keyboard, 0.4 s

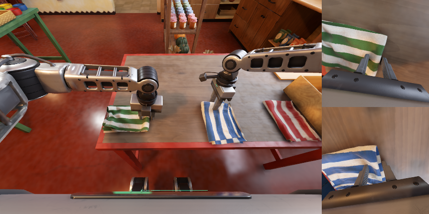R 246 440 334, 0 99 -10, -1 10 99, 39. L -62 440 263, -11 99 0, 99 11 0, 37. Base. Head 0 54. Camera 1255, 0 81 58, 100 0 0

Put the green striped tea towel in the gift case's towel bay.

R> s4 k1 x10 L> a4 w1 j2 x9
